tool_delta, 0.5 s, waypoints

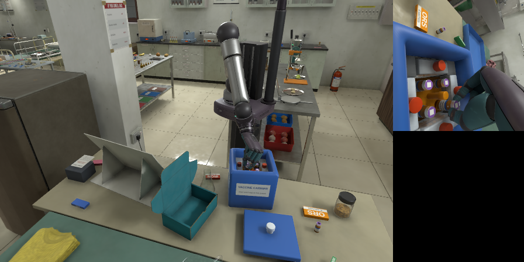R 214 614 831, -32 91 -26, 62 0 -78, 5, tips 16 32 124, 16 58 126, 7 45 63, -10 43 56, -22 42 51. Base. Camera 793, -1 47 88, 100 1 0

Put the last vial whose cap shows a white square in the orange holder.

R508499518500500500495t501512496i502488496m500500500r500499501l500500500 B500500500
